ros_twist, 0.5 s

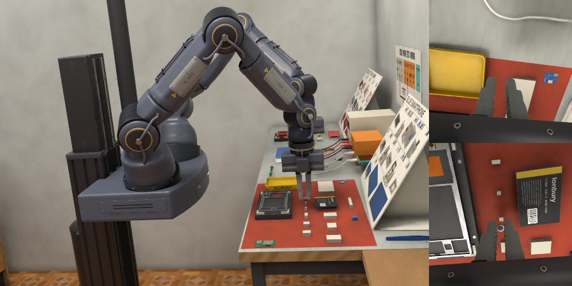R 477 -112 825, 0 0 -100, 100 0 0, 9. L 491 137 870, 0 0 -100, 100 4 0, 13. Base. Camera 486 -1441 1286, -18 96 -22, 98 16 -10

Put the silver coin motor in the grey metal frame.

right_twist: {linear: {x: -0.143, y: -0.055, z: 0.013}, angular: {x: 0.00, y: 0.00, z: 0.00}}
right_gripper: {position: 0.009}
left_twist: {linear: {x: 0.000, y: 0.000, z: 0.000}, angular: {x: 0.00, y: 0.00, z: 0.00}}
left_gripper: {position: 0.013}
cmd_vel: {linear: {x: 0.000, y: 0.000}, angular: {z: 0.000}}
